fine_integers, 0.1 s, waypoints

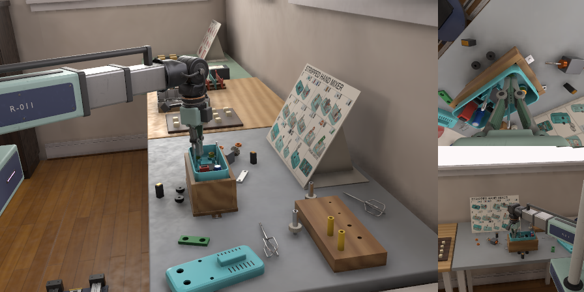R 575 353 110, 0 0 -100, 57 82 0, 0. Base. Camera 493 -791 562, 12 93 -36, 99 -14 -5
57520,35304,10955,9302,29958,3,0,0,0,0

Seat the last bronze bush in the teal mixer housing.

57772,35521,11484,9279,29862,27,0,1,41,-1
